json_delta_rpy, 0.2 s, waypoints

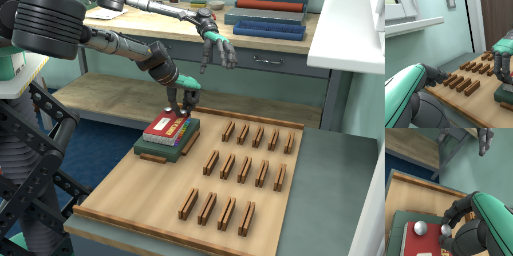R 468 -51 83, 2 2 -100, 75 66 3, 16, tips 15 32 124, 24 62 125, 7 63 125, -10 42 59, -22 41 53. L 574 128 137, -14 -61 -78, -55 71 -45, 96, tips 15 12 123, 21 -106 124, 4 -106 125, -13 -107 122, -28 -104 102. Base. Camera 446 -974 580, 5 86 -52, 100 -6 0

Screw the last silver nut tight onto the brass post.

{"right": {"position": {"x": 0.1, "y": 0.0, "z": -0.3}, "rotation": {"roll": 0.0, "pitch": 0.0, "yaw": -23.0}, "grip": 0.00, "thumb": {"thumb_x": 2.0, "thumb_y": 9.0, "thumb_z": -2.0}, "index": {"index_x": -1.0, "index_y": -4.0, "index_z": -1.0}, "middle": {"middle_x": -1.0, "middle_y": -6.0, "middle_z": -2.0}, "ring": {"ring_x": 0.0, "ring_y": 1.0, "ring_z": -2.0}, "little": {"little_x": 0.5, "little_y": -0.3, "little_z": -0.6}}, "left": {"position": {"x": -0.4, "y": 0.1, "z": 0.2}}}
